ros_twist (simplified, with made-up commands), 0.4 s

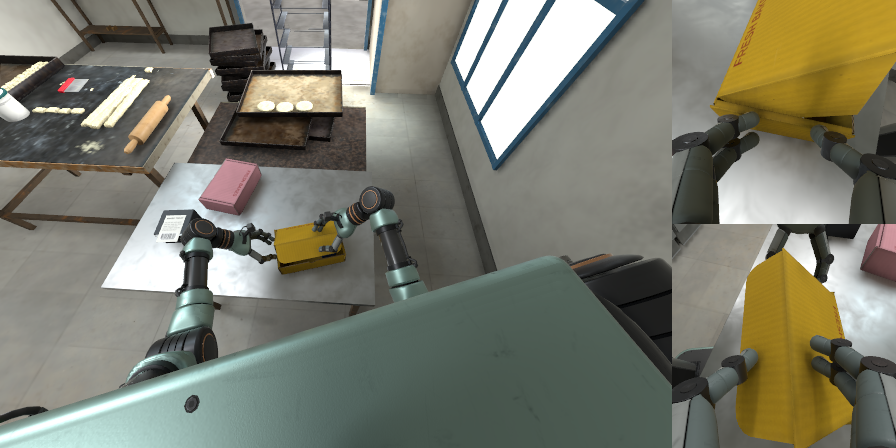R 443 -61 163, 10 66 -74, 99 -6 8, 52, tips 0 -35 145, 12 33 146, -12 35 146. L 496 111 79, -3 -67 -74, -99 -7 11, 50, tips 0 35 145, 12 -32 146, -12 -33 146. Base. Camera 118 -18 806, 49 -14 -86, -28 -96 0

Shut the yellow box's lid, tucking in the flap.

right_twist: {linear: {x: -0.007, y: 0.002, z: -0.051}, angular: {x: -0.07, y: -1.12, z: 0.01}}
right_gripper: {position: 0.039}
right_thumb: {thumb_x: 0.000, thumb_y: 0.007, thumb_z: 0.001}
right_index: {index_x: 0.000, index_y: -0.008, index_z: 0.000}
right_middle: {middle_x: 0.000, middle_y: -0.010, middle_z: 0.000}
left_twist: {linear: {x: -0.001, y: 0.000, z: 0.001}, angular: {x: 0.00, y: 0.00, z: 0.00}}
left_gripper: {position: 0.049}
left_thumb: {thumb_x: 0.000, thumb_y: -0.001, thumb_z: 0.002}
left_index: {index_x: 0.000, index_y: -0.002, index_z: 0.002}
left_middle: {middle_x: 0.000, middle_y: 0.000, middle_z: 0.000}
cmd_vel: {linear: {x: 0.000, y: 0.000}, angular: {z: 0.000}}
